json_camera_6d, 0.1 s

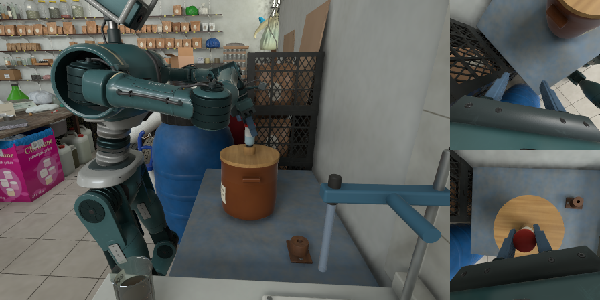R 93 -65 894, 37 85 38, 22 32 -92, 35. L 31 -125 1146, 30 89 33, -83 41 -36, 65. Base. Camera 542, -1 -94 -33
{"right": {"position": [0.093, -0.065, 0.894], "rotation": [0.903, -0.424, 0.066, 0.218, 0.320, -0.922], "gripper": 0.035}, "left": {"position": [0.031, -0.125, 1.146], "rotation": [0.463, 0.169, -0.870, -0.834, 0.415, -0.363], "gripper": 0.065}, "base": [0.000, 0.000, 0.000]}

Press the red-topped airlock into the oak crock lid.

{"right": {"position": [0.092, -0.066, 0.893], "rotation": [0.905, -0.419, 0.068, 0.218, 0.322, -0.921], "gripper": 0.000}, "left": {"position": [0.031, -0.126, 1.146], "rotation": [0.463, 0.169, -0.870, -0.834, 0.415, -0.363], "gripper": 0.065}, "base": [0.000, 0.000, 0.000]}
